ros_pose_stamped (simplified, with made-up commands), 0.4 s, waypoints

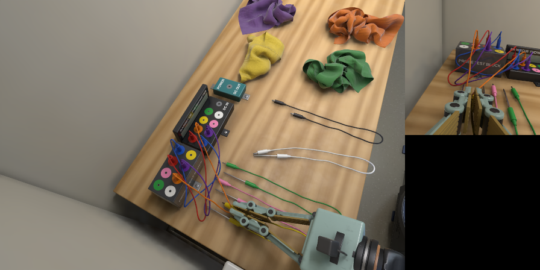R 859 462 41, 91 0 -40, 0 -100 0, 4. Base. Camera 825 552 615, 34 -36 -87, -87 -47 -14
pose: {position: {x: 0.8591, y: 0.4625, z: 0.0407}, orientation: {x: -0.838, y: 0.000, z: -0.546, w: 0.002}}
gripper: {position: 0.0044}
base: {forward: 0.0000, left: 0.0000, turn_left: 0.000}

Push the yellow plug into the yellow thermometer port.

pose: {position: {x: 0.8616, y: 0.4617, z: 0.0276}, orientation: {x: -0.840, y: 0.005, z: -0.542, w: 0.004}}
gripper: {position: 0.0143}
base: {forward: 0.0000, left: 0.0003, turn_left: 0.000}
